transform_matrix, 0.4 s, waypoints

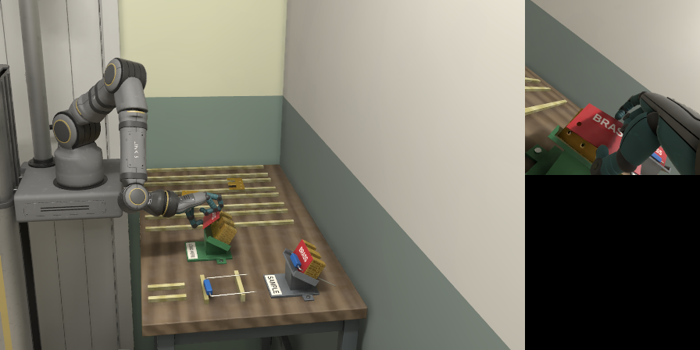R 402 -284 949, 58 22 -79, 81 0 59, 29, tips 13 11 91, 13 68 91, 5 37 57. Base. Camera 230 -1742 1626, 19 92 -36, 98 -19 3
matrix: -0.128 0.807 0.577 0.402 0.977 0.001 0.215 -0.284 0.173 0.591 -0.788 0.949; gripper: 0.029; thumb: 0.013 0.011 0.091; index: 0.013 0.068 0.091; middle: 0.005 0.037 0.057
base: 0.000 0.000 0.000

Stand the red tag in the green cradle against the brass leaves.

matrix: -0.195 0.811 0.551 0.407 0.944 0.003 0.331 -0.280 0.267 0.584 -0.766 0.933; gripper: 0.013; thumb: 0.013 0.014 0.091; index: 0.013 0.065 0.090
